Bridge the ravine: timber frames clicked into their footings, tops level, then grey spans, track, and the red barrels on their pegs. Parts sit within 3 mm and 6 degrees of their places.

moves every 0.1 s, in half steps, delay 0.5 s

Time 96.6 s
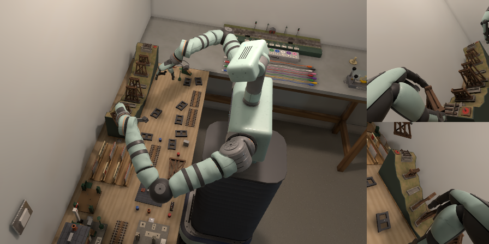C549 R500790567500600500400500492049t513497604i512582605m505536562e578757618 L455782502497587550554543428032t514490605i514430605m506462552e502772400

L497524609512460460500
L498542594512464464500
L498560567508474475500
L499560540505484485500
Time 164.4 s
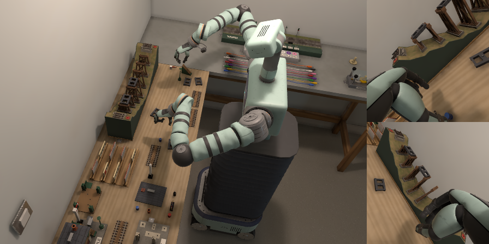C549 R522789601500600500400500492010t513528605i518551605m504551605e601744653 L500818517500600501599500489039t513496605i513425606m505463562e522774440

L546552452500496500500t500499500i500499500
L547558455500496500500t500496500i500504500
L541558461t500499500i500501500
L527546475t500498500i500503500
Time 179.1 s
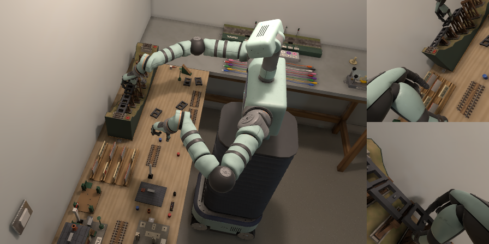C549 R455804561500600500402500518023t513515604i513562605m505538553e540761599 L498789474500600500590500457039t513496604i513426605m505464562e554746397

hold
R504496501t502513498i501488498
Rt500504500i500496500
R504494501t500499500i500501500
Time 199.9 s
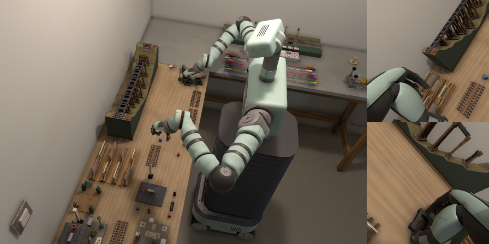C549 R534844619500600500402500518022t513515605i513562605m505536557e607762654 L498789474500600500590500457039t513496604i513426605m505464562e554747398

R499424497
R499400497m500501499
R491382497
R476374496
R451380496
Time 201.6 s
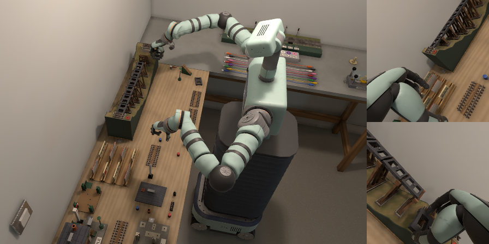C549 R484798620502600500402502519022t513515605i513562605m505537553e578752646 L498789474500600500590500457039t513496604i513426605m505464562e554746398

hold
R504500501
hold
hold
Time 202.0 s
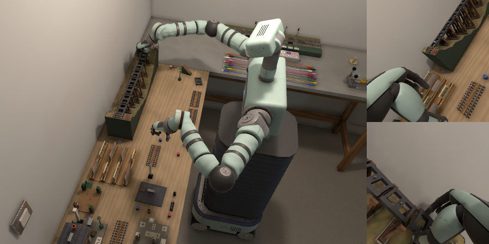C549 R467802622502600500402502519022t513515605i513562605m505537553e563758635 L498789474500600500590500457039t513496604i513426605m505464562e554746397

hold
R503502499502500501500
R503506499
R502510501503500499500
R502512501
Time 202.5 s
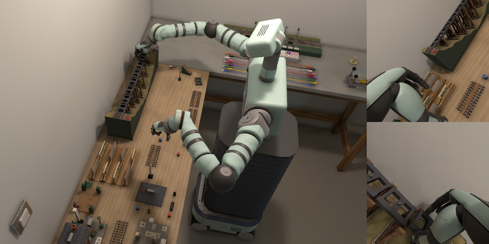C549 R466803622501600500402501520022t513515605i513562605m505537553e562759634 L498789474500600500590500457039t513496604i513426605m505464562e554746397

R501508498
R503504499
hold
hold
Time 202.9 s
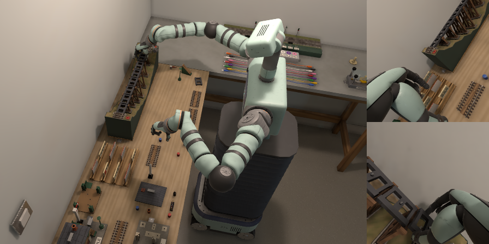C549 R466805622501600501402500520022t513515605i513562605m505537553e561759634 L498789474500600500590500457039t513496604i513426605m505464562e554746397

hold
hold
Rt501509499i501491499
R502496501t499500500i500500501
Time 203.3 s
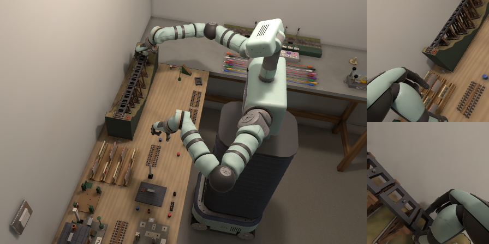C549 R466807622501600502402501520022t513515605i513562605m505537553e561760633 L498789474500600500590500457039t513496604i513426605m505464562e554746397

Rt500499500i500501500
R502494501t500499500i500501500
R503492499t500498500i500502499
R504486499t500497500i500502500
R515468499t500492500i500508500m500499503
R534452499t500492500i500510500m500500505
R573456497500496500500m500500505
R607470496498492499500m500500505
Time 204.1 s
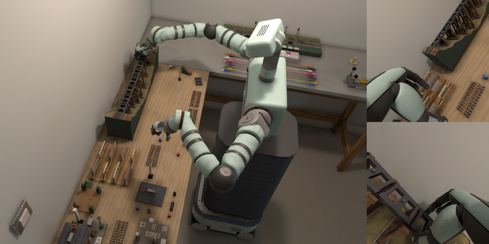C549 R466806622501600502402501520026t513513605i513564606m505537553e561760633 L498789474500600500590500457039t513496604i513426605m505464562e554746397

R627490499498490499500m500500504
R633510499498490499500m500500503
R633528499498490499500m500500502
R629538499499490497500
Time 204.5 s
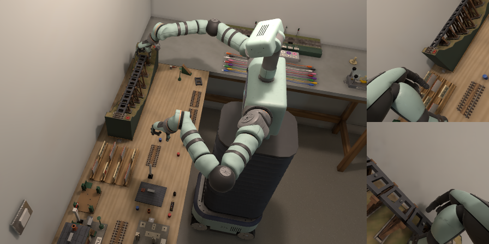C549 R471800622501600502402500519037t513505605i513572606m505537557e564757636 L498789474500600500590500457039t513496604i513426605m505464562e554746397

R626548501499488497500
R624554502497488497500t500501500
R619562504497488497500
R614572507498488499500
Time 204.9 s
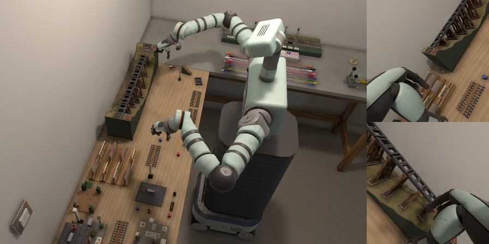C549 R498799621499600502401499512040t513503605i513575605m505537561e585752649 L498789474500600500590500457039t513496604i513426605m505464562e554746397

R603578508498486499500
R590580509499486497500
R569574509499490497500
R548562508500492500500
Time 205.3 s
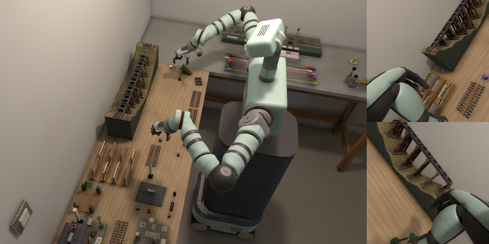C549 R525811622500600501400500504039t513504605i513575605m505537562e608745654 L498789474500600500590500457039t513496604i513426605m505464562e554746398

R529548508500494500500
R515532505
R506516502500498500500
R503502499
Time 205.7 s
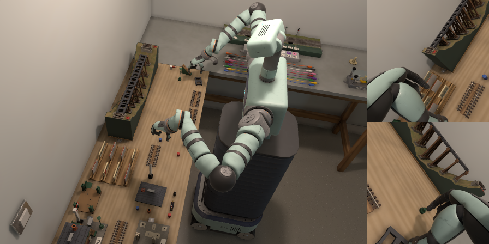C549 R545828624500600500400500494039t513504605i513575605m505537562e620739653 L498789474500600500590500457039t513496604i513426605m505464562e554746398

hold
hold
hold
hold
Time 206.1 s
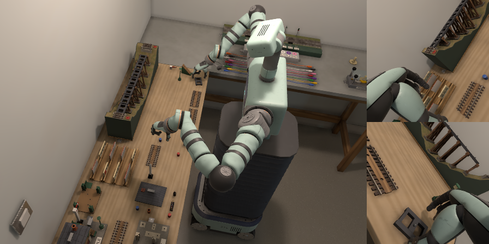C549 R551838625500600500400500491039t513504605i513575605m505537562e621743654 L498789474500600500590500457039t513496604i513426605m505464562e554746398

hold
R501496498
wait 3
R503506499t500503500i500495500
R504516499
R504522499t500503500e489516502
R503522499t500503500i500495500e489518502
R501518498t500503500i500495500
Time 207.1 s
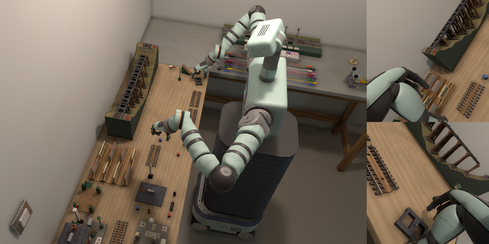C549 R551838625500600500400500490039t513504605i513575605m505537562e621744654 L498789474500600500590500457039t513496604i513426605m505464562e554746398

R503512499t500503500i500495500
Rt500503500i500495500
Rt500504500i500495500
Rt500504500i500495500
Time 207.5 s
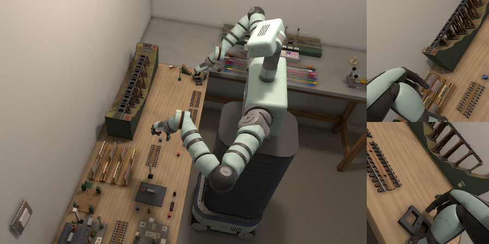C549 R551841625500600500400500490034t513506605i513570605m505537562e620746654 L498789474500600500590500457039t513496604i513426605m505464562e554747398

Rt500504500i500494500
R502500501t500505500i500494500
Rt500503499i500495499
R502500501501502498500t500510499i501490498m500500498
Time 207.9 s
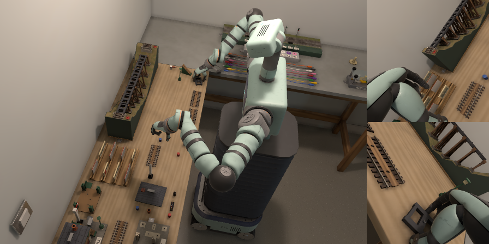C549 R551844625500600500400500490029t513509605i513565605m505537562e620749654 L498789474500600500590500457039t513496604i513426605m505464562e554747398

Rt501516497i502484496m500500497
Rt501517497i502483496
Rt501518496i502482495m500500497
Rt501517497
Rm500500497
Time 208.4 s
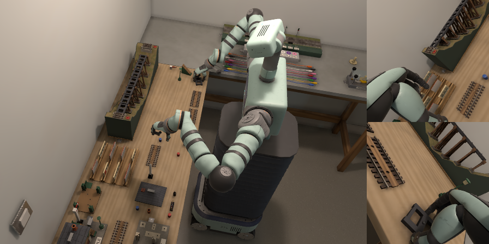C549 R551844625499600500400499490024t513512605i512562606m505537562e620749654 L498789474500600500590500457039t513496604i513426605m505464562e554747398

hold
hold
R502480501m500500498
R497458503500502500500
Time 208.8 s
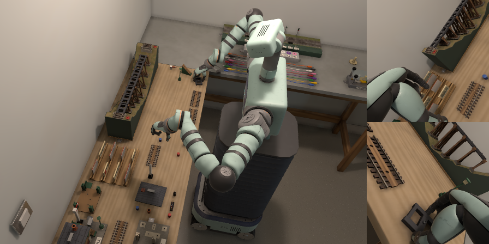C549 R551844625500600500400500491022t513514604i512561605m505537559e619749654 L498789474500600500590500457039t513496604i513426605m505464562e554747398

R484436505500504500500
R469422504500506500500m500501498
R455418508500508500500
R443418512500508500500
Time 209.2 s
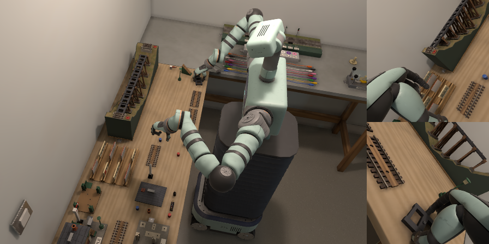C549 R551844625500600500400500491022t513514605i512561605m505537556e619749654 L498789474500600500590500457039t513496604i513426605m505464562e554747398

R429418516499508502500
R418418517499510502500
R407422519500510500500
R396426522500510500500
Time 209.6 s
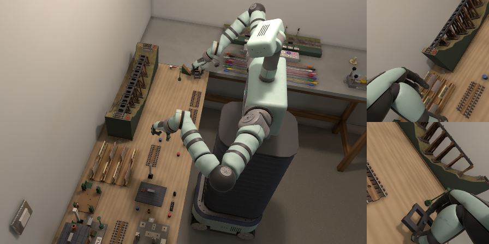C549 R546830626500600500400500495023t513514605i512561605m505538554e620741653 L498789474500600500590500457039t513496604i513426605m505464562e554747398

R389434522499510502500
R387442523499510502500
R382454523499510502500
R380462523501510503500
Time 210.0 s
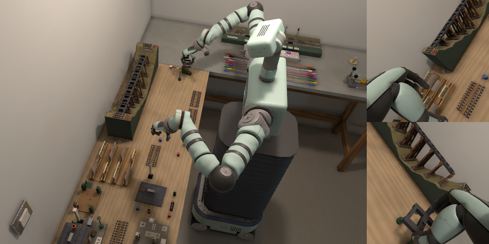C549 R529813630500600500400500501023t513514605i512561605m505538553e617738653 L498789474500600500590500457039t513496604i513426605m505464562e554747398

R378476524501510503500
R382492523501510503500e386526451
R402516520502508501500
R427532515504506501500
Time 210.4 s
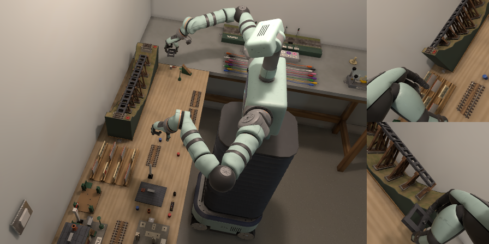C549 R504799635500600499400501508023t513514605i512561605m505538553e601746653 L498789474500600500590500457039t513496604i513426605m505464562e554747398

R459536509
R485532506t500517497
R499518504501502503500
hold
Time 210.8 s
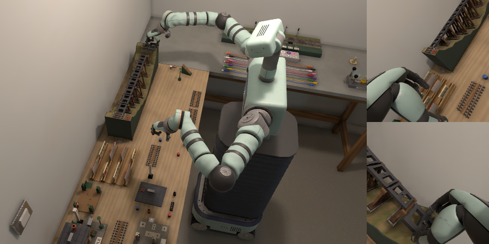C549 R477796640501600499401501514023t513514605i512561605m505538553e577752645 L498789474500600500590500457039t513496604i513426605m505464562e554746398

hold
hold
R503504499499502502500
R503508499497502501500
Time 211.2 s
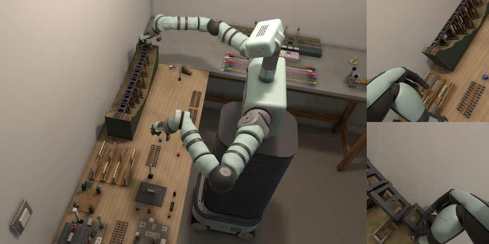C549 R469803642501600500401501516023t513514605i512561605m505538553e566757638 L498789474500600500590500457039t513496604i513426605m505464562e554746397

R504510501
R502512501
R503508499
R503504499
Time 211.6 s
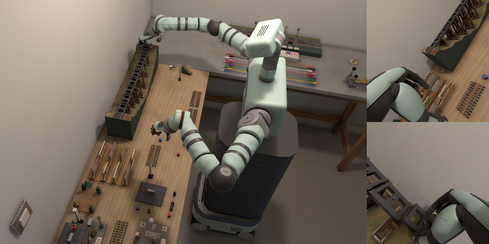C549 R469803642500600500401500516023t512514605i512561605m505538553e566758638 L498789474500600500590500457039t513496604i513426605m505464562e554746397

hold
hold
Rt500513498i502487497
Rt500504499i501495499
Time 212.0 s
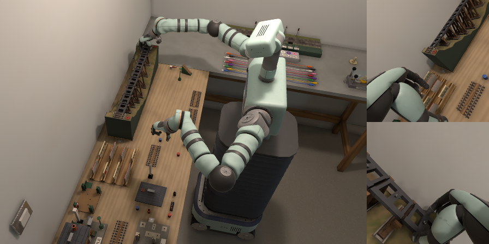C549 R469807642500600499401500517023t512514605i512560605m505538553e566759638 L498789474500600500590500457039t513496604i513426605m505464562e554746397

R503496499t500499500i500501500
R503494499t500499500i500501500
R504492501t500498500i500502500
R504488501t500498500i500502500
R503472499t500495500i500507500m500500501
R503458499t500491500i500511500m500499505
R503452499t501494500i501510500m500498506
